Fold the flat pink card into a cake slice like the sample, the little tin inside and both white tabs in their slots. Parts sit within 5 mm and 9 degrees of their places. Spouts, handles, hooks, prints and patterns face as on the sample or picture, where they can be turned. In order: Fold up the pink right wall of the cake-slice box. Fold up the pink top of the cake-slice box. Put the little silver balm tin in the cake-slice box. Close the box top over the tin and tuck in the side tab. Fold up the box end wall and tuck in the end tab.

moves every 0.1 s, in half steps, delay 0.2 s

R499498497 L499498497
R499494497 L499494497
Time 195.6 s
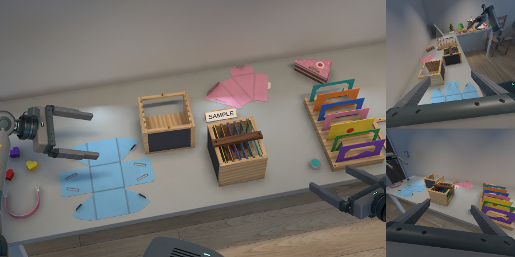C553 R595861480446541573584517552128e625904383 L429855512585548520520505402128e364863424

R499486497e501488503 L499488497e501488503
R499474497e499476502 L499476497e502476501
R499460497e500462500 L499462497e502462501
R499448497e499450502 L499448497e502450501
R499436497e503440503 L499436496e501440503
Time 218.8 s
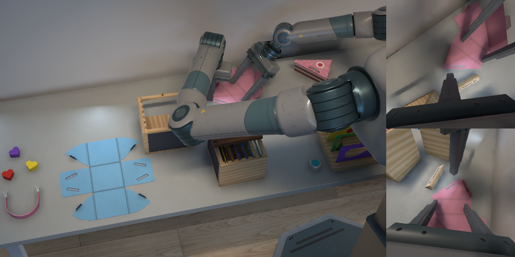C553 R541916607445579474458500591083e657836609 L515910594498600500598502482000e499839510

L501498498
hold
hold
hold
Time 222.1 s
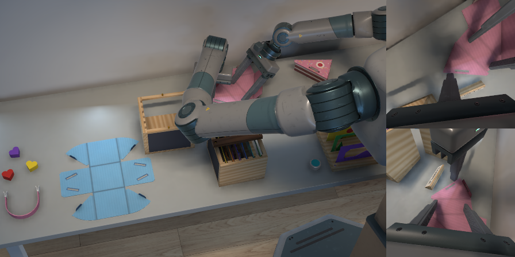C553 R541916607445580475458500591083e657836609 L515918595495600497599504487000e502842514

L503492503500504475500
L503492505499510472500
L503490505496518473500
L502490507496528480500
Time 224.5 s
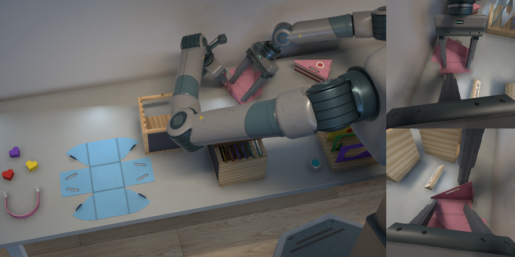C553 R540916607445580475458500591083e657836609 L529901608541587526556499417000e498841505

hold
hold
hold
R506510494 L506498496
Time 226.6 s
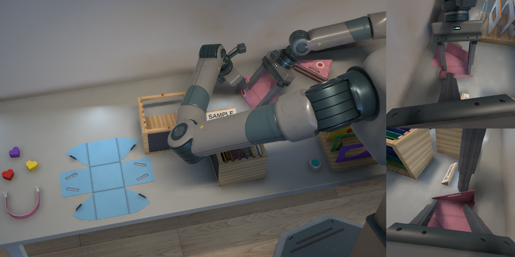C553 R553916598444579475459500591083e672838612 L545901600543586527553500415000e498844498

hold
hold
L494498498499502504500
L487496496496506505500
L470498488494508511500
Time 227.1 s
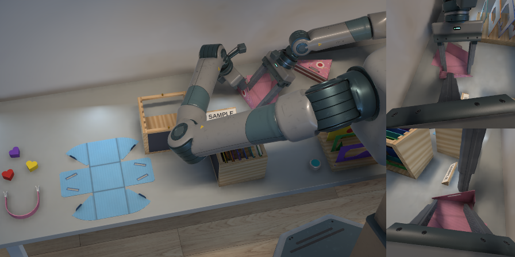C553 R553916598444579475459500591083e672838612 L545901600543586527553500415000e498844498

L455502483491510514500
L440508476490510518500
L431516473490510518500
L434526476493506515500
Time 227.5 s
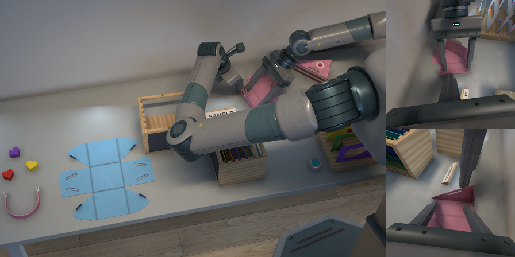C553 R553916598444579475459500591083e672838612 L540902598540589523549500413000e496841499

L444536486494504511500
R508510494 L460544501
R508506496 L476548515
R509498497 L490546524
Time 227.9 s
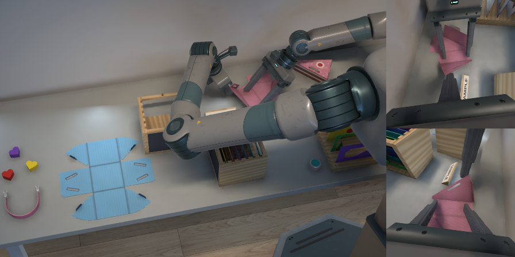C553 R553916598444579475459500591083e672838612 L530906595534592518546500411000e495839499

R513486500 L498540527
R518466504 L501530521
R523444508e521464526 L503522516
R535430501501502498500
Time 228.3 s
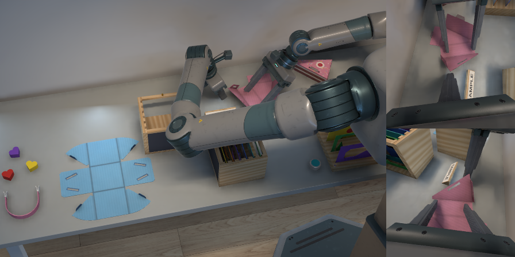C553 R554916598445580475459500591083e673837613 L527913598533593517546500411000e497841502

R549428487501504496500 L501506503
R559440461501508492500
R566454433502512486500
R572476404502518482500
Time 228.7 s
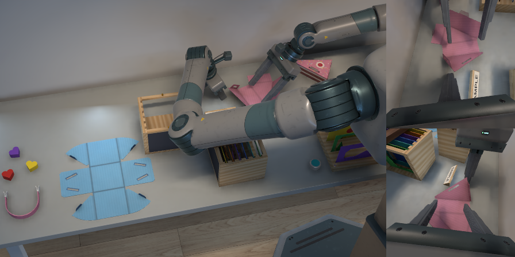C553 R559906598446581477460500592083e679830618 L527916600533593517546500411000e499842504

R573490381503522478494
R573502368504524476500
R569502363506526475495
R565502359507528473500e453550463
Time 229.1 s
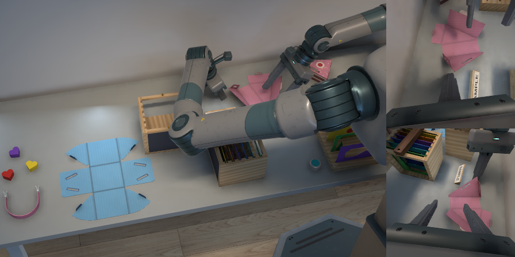C553 R568902586451585482468502595077e683831618 L527916600533593517546500411000e499842504

R563502359507528473495e439552457
R565500359504526474500e434554451
R571498361504524476496e435558443
R581496364503522478500e442560439
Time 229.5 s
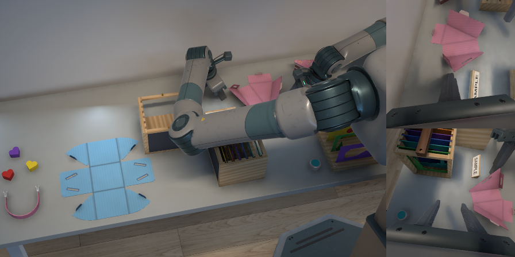C553 R579903564461592491482502598067e678839612 L527916600533593517546500411000e499842504

R589494371504520480496e450560435
R591496385504518482500e460556436
R583496401503516484495e460540449
R566496427502512488500e462518468
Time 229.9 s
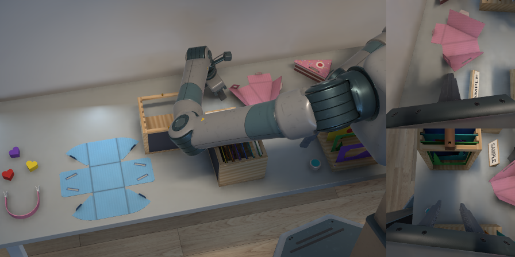C553 R590903543472596497495502600059e669848603 L527916600533593517546500411000e499842504

R549496449501508490500e465502486
R531498470e473490499
R518498483e477484507
Re487484508
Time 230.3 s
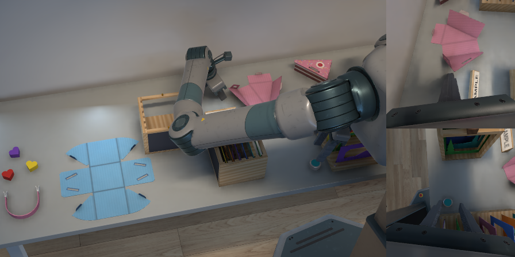C553 R602902529479598501502500600054e662853597 L527916600533593517546500411000e499842504

hold
R503500497500500500500
hold
hold
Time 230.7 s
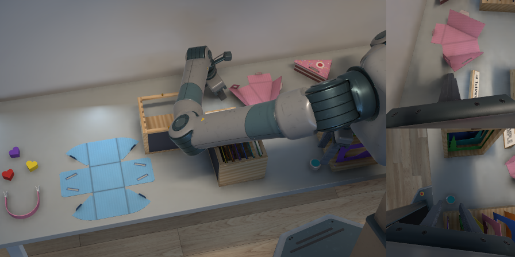C553 R603902527481598501503500600054e660851597 L527916600533593517546500411000e499842504

hold
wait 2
R500504500
R498512499
R494526500
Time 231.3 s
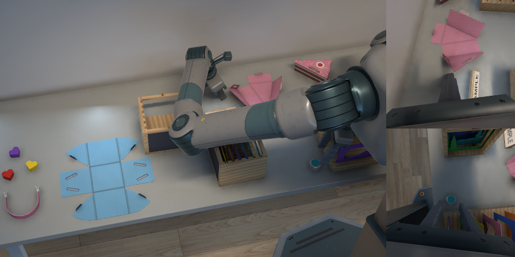C553 R603902527481598501503500600054e660852597 L527916600533593517546500411000e499842504

R491538501
R489550503
R487554502
R489552501499502502500
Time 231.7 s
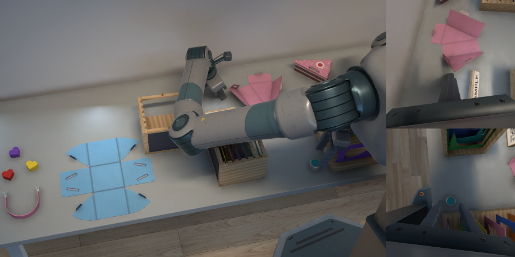C553 R602908527481598501503500600054e661853596 L527916600533593517546500411000e499842504

R492544499
R496532499
R498522499
hold
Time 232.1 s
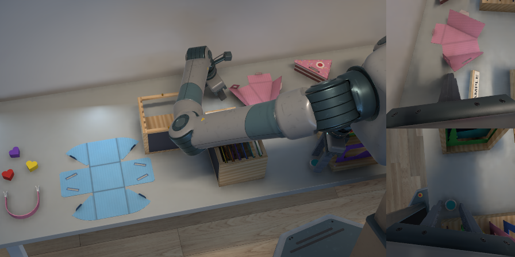C553 R600915528480598500504500600054e663855595 L527916600533593517546500411000e499842504

hold
hold
R503500499500500500473
hold
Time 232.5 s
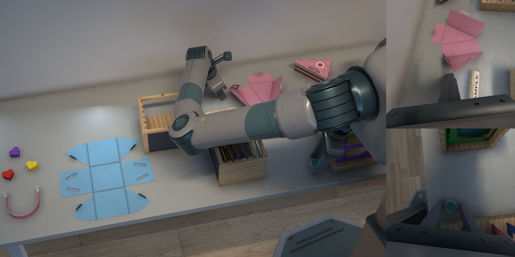C553 R599917528480598500504500600054e664856594 L527916600533593517546500411000e499842504

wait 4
R502498501500500500490
hold
R502490501
R499480502
R491464510e480478517
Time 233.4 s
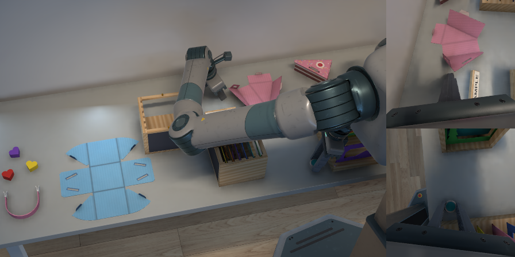C553 R599917528480598500504500600034e664856595 L527916600533593517546500411000e499842504

R478452522502498501500
R457446547
R441444569500496500500
R431450600500494500500
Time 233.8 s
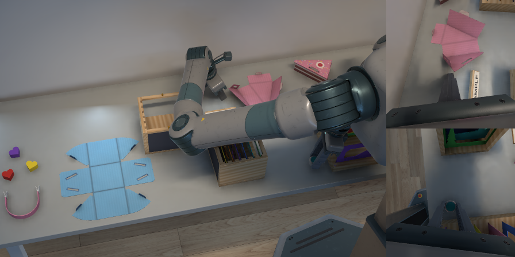C553 R597912530480598501504500600034e661852598 L527916600533593517546500411000e499842504

R430456622500492500500
R441462641500492500500
R450466650499490502500
R459470657499490502500e539418566
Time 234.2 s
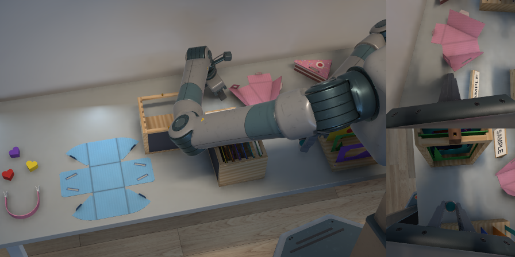C553 R588905542481598500501500600034e659844604 L527916600533593517546500411000e499842504

R462474660501490503500
R456478660501490503500
R447482660501490503500
R439488659502492501500
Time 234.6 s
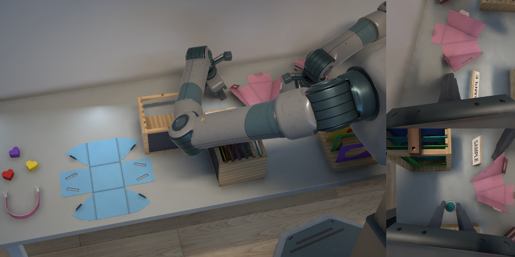C553 R580900569480598499495500600034e665829616 L527916600533593517546500411000e499842504

R436492656502492501500
R440498644502492501500
R448502626501492503500
R460506594
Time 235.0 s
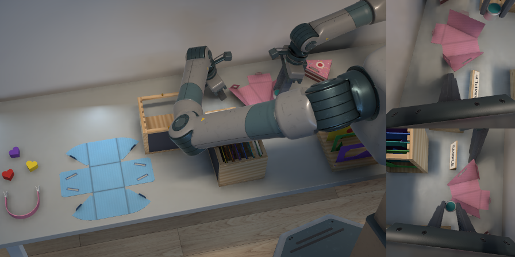C553 R570899594481598498490500599034e664821619 L527916600533593517546500411000e499842504

R474506565501496503500
R486504537
R493502521
hold
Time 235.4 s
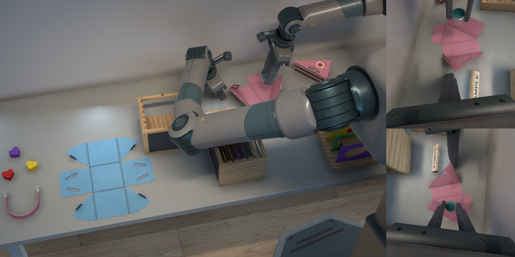C553 R564900609480598497487500599034e661820619 L527916600533593517546500411000e499842504

hold
hold
hold
hold
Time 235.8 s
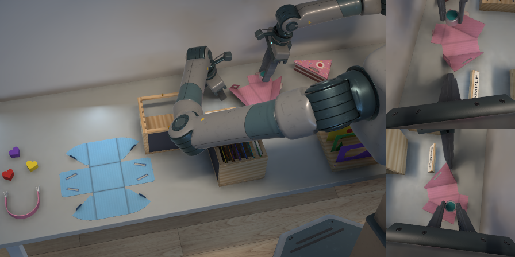C553 R563900611480598497486500599034e661820619 L527916600533593517546500411000e499842504

hold
R503496497
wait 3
R503498499
hold
hold
R503504499
R503512497
R503528497
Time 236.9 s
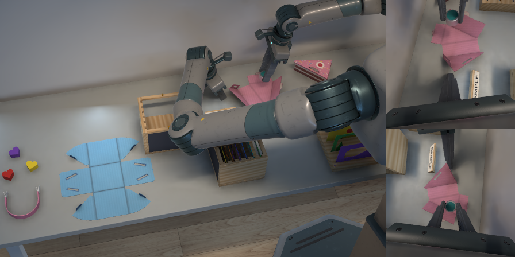C553 R563900611480598497486500599034e661819619 L527916600533593517546500411000e499842504

R505540497
R505554497
R505560497
R503558499500500500500
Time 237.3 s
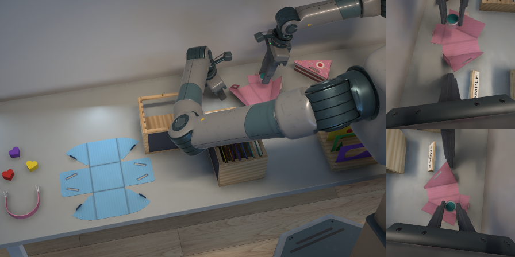C553 R563903611480598497486500599034e660821618 L527916600533593517546500411000e499842504

R503550499
R503538499
R503526499
hold
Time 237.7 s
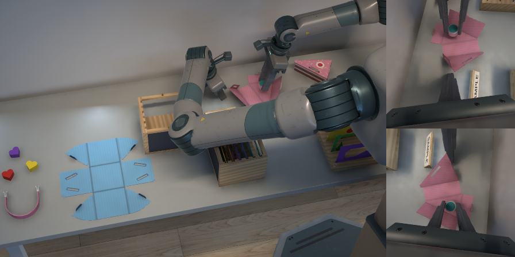C553 R563914611480598497486500599034e659827615 L527916600533593517546500411000e499842504

hold
R503502499
R503500499500500500512
hold
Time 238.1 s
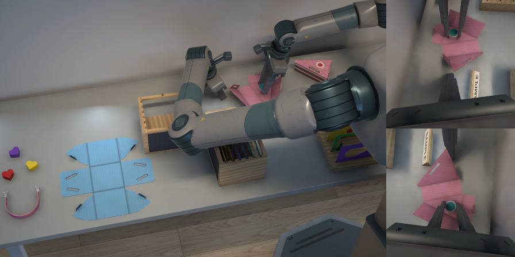C553 R563916611480598497486500599034e659828615 L527916600533593517546500411000e499842504

hold
R504492499 L506496500
R506484500 L511496499
R508472503 L515496501
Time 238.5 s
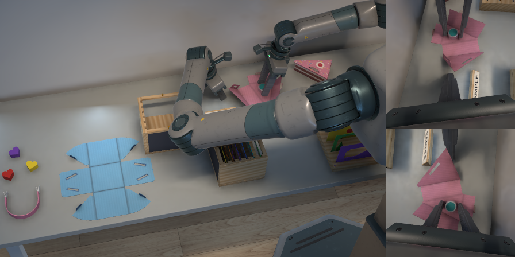C553 R563916611480598497486500599046e659828615 L527916600533593517546500411000e499842504

R509464503499498504500 L516496501
R511460512499498510500 L516498501
R510464522496498518496 L515498501
R510474535495498528500
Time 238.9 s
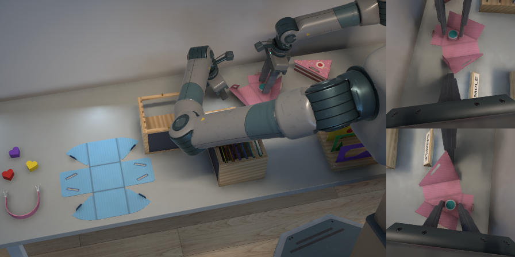C553 R564913611479598497486500599046e660827616 L529916600533593517546500411000e499842504

R506484544494498538485
R508492551492496544500
R507496555493496546486
R506498552493496542500
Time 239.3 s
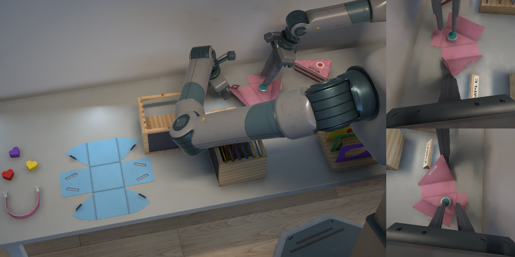C553 R565909616465594494485500599031e670827618 L530916601533593517546500411000e499843505

R506502546494498536483
R503502535497500528500
R504504520498500518500
hold
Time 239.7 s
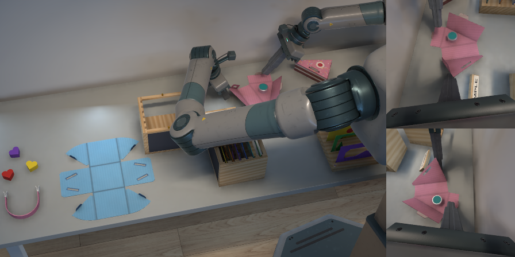C553 R566909625445583490482501598000e685832617 L530916601533593517546500411000e499843504

R503500503
hold
R502498501
hold
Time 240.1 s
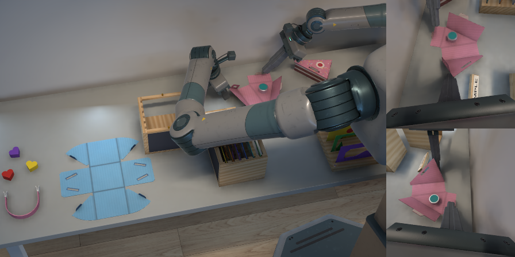C553 R566910626441580489482500598000e686834616 L530916601533593517546500411000e499843504

hold
R501506498499500502500
R500516500
R500528500
R500534500501500503500 L504496501
R501534498 L511498504
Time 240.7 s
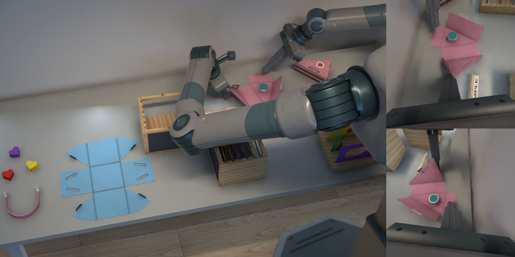C553 R566911627441580489482500598000e686834616 L530916601533593517546500411000e499843504

R501528498 L520498511e515510518
R501520498 L534502520e522514528
R501512498 L543504529e529516539
R503512499 L546504532e528514543
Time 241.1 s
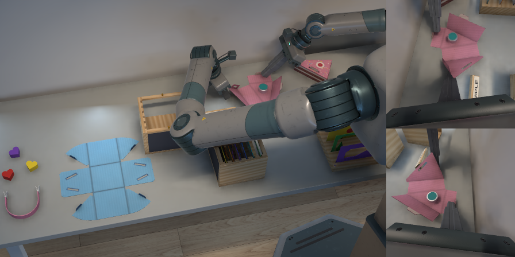C553 R566916627440579489482500598000e685837614 L531916601533593517546500411000e500843505

L544504533e528512543
L532502525e521510532
L522500518
L511498510501500496500
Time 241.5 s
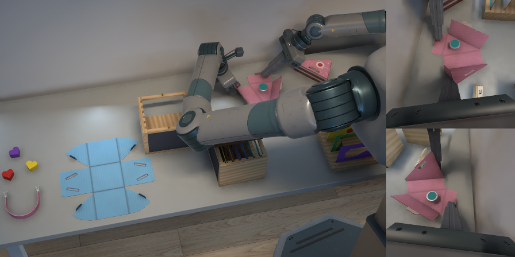C553 R566916627440579489482500598000e685838614 L539916607533593517546500411000e505846512

L509494505505500491500
L509492505511500480500
L511488504516500471500
L513486504518500464500
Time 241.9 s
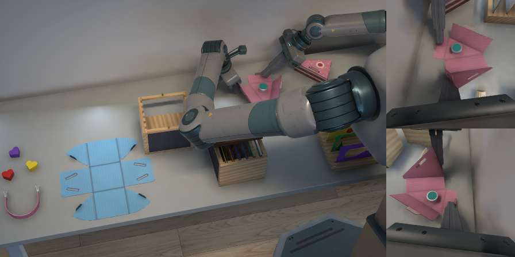C553 R566916627440579489482500598000e685838614 L540916608534592518546500411000e505846512

L513484506519500460500
L515482507521500461500
L518478510520500465500
L522474511515500473500
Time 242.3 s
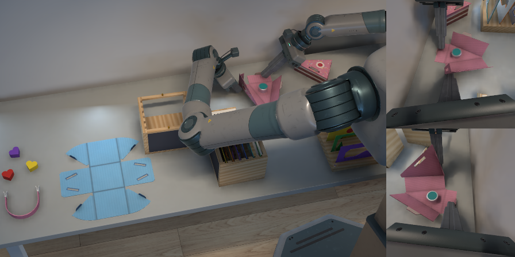C553 R566916627440579489482500598000e685838614 L542915609549583525546500411000e505848507

L525470514510500482500
L529468514
L531468514501500498500
L531472514498500506500
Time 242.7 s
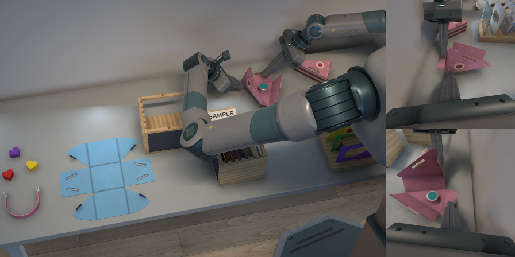C553 R566916627440579489482500598000e685838614 L545911611563571532546500411000e507851505

L527478513495500509500
L522484509
L516490508496500505500
hold
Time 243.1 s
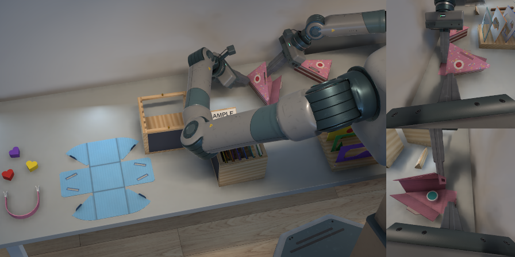C553 R566916627440579489482500598000e685838614 L550907613561573531546500411000e507850507

L506496502499500502500
L502498501499500502500
hold
hold
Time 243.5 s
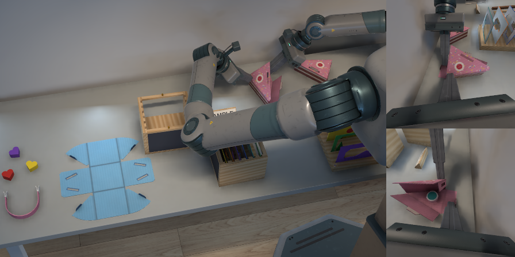C553 R566916627440579489482500598000e685838614 L551906614560574531546500411000e507850508

hold
hold
hold
hold
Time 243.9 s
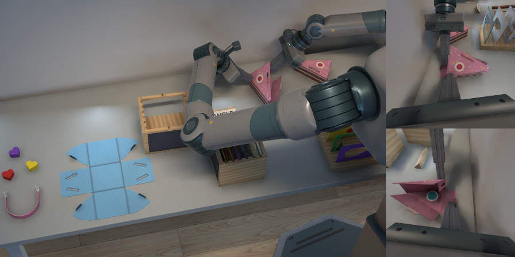C553 R566916627440579489482500598000e685838614 L551906614559574530546500411000e507850508

L504498501498500506500
L506498502494500511500
L511500504489500522500
L513500504484500530500
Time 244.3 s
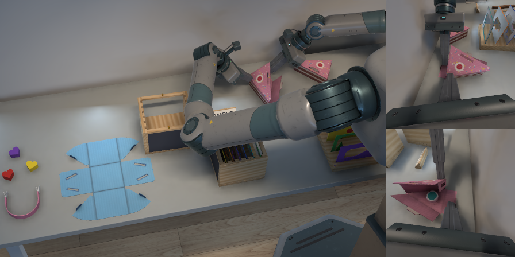C553 R566916627440579489482500598000e685838614 L551906614559575530546500411000e507849509

L513502506482500536500
L509504505481500540500
R503508499 L505504504482500534500
R504502499 L502506501486500525500
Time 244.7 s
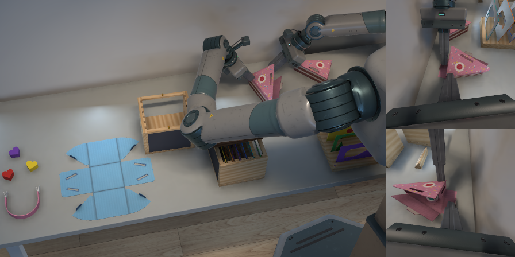C553 R566916627440579489482500598000e685838614 L553906615546586524546500411000e507846516

R513494500500500494500 L498506499491500516500
R527486502501500490500e507474517
R551478504504502480500e519460525 L498506499499500504500
R568472505504504474500 L499506497
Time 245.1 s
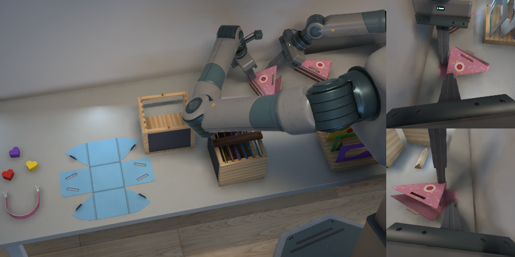C553 R566916627441580489482500598000e685837615 L554906615534592517546500411000e508843522

R579476497503510472500
R578482488501518471510
R568492474501528473506
R556498466501538477506
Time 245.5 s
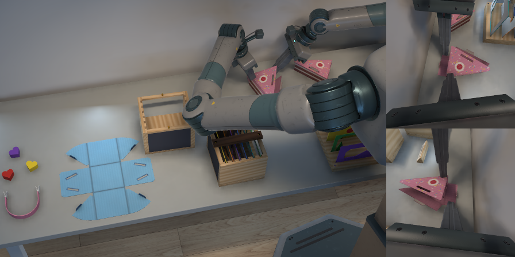C553 R576913627451587492485500599000e691830619 L554906615533593517545500411000e508843522

R544504456500542481500
R536506449501542485517
R520504439501534492500
R506502430501526496517
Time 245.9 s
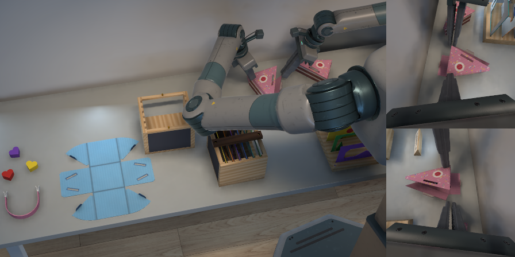C553 R584913623460592500502501600007e693830619 L554906615533593517545500411000e508843522

R487500424500516500500
R473498428501508503504
R466498444501504504500
R464498463502500507500
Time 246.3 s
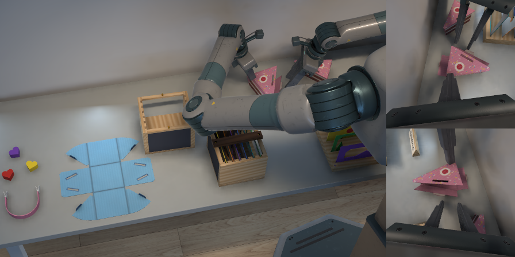C553 R586913612464593507518500598046e692836615 L554906615533593517545500411000e508843522

R465494484503500511500e487510494
R466492495502500520500e503512492
R468492502505500529500
R470492503506500534500
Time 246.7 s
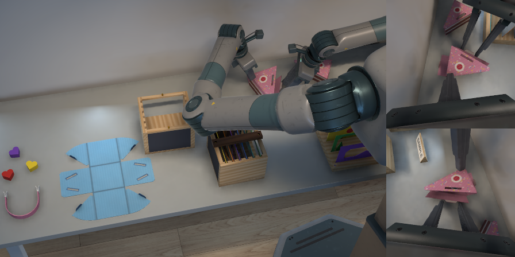C553 R580913606460591508519500598046e690838614 L554906615533593517545500411000e508843522

R478492503506500532500
R482494503505500525500
R489496503503500516500
hold
